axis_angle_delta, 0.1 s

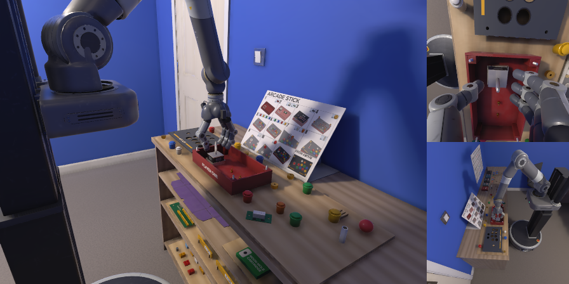R 506 113 99, 1 0 -100, 100 -4 1, 58, tips 0 -42 175, 30 39 178, 0 40 178, -30 39 178. Base. Camera -5 -688 477, 49 79 -36, 85 -53 1

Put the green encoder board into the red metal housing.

position: -0.3 -1.4 2.2; rotation: -0.02 0.04 -1.00 5.1; gripper: 4.4; thumb: 0.0 0.9 0.1; index: 0.0 -1.0 0.0; middle: 0.0 -1.0 0.0; ring: 0.0 -1.0 0.0
base: 0.0 0.0 0.0
